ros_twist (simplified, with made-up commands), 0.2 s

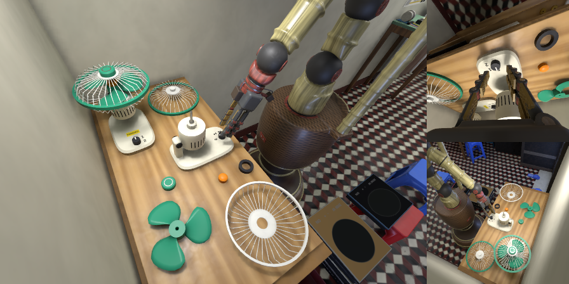R 471 97 98, 37 -4 -93, 8 100 -1, 44. Camera 690 545 614, -23 -59 -78, -95 30 5

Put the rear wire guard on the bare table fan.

twist: {linear: {x: -0.049, y: 0.211, z: 0.083}, angular: {x: -0.03, y: 0.01, z: 0.43}}
gripper: {position: 0.041}
